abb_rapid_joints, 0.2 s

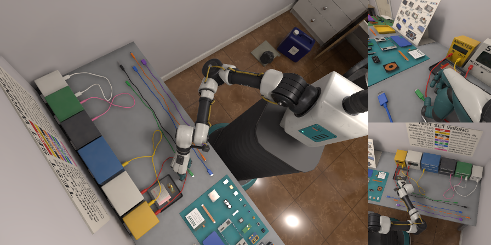R joints -16 51 118 61 -48 18, 388 -302 27, -5 42 -91, 99 11 0, 15, tips 17 26 106, 18 68 107, 6 44 75, -10 40 66, -21 39 59. Torso joints 335. Base. Camera 591 -435 1118, -35 0 -94, -51 84 18
MoveAbsJ [-16.2,50.8,117.6,60.7,-47.9,17.7], vmax, fine, tool0;
g_MoveTo 14.9;
Set_thumb [17.5,25.9,106.1];
Set_index [17.5,68.0,107.5];
Set_middle [6.1,43.6,74.5];
Set_ring [-10.0,40.2,65.9];
Set_little [-21.4,38.9,59.5];
Set_torso [334.5];
Set_base [0.0,0.0,0.0];

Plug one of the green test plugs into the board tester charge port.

MoveAbsJ [-16.1,48.0,118.2,58.2,-49.5,17.7], vmax, fine, tool0;
g_MoveTo 11.5;
Set_thumb [17.5,28.9,105.6];
Set_index [17.5,65.0,106.9];
Set_middle [6.1,43.6,72.5];
Set_ring [-9.9,40.2,65.0];
Set_little [-21.3,39.4,58.5];
Set_base [0.1,0.0,0.0];
